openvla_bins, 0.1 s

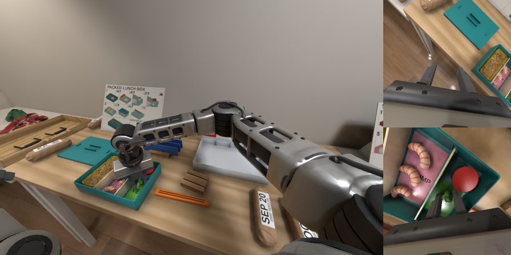R -189 203 468, -3 84 54, 87 -24 42, 26. L -520 135 334, -16 47 87, 96 -15 26, 49. Base. Camera 1291, 0 -87 -49

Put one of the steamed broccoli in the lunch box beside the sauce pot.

128 129 128 128 128 128 58 128 128 128 128 128 128 113 128 128 128
